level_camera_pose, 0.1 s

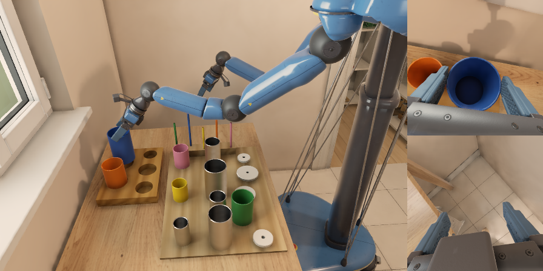R -31 703 1489, -45 87 18, 47 6 88, 94. L -375 632 1014, -68 73 -3, -5 0 100, 89. Base. Camera 1587, -3 55 83, 100 5 0
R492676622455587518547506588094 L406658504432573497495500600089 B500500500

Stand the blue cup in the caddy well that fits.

L402660505432573497495500600079
